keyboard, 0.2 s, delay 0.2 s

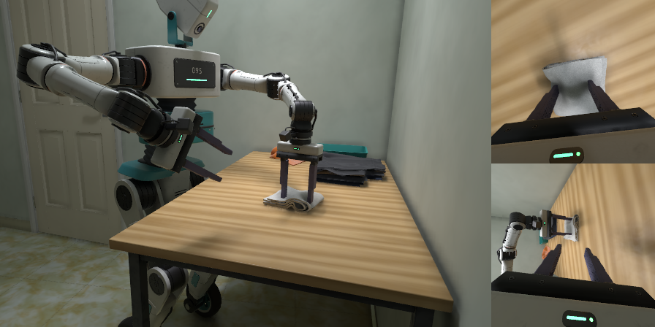R -57 174 760, 59 51 63, -35 86 -37, 58. L 162 315 952, -1 100 0, -86 -1 52, 75. Base. Camera 1120, 0 22 98, 100 -2 0

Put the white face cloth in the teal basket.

L> x8
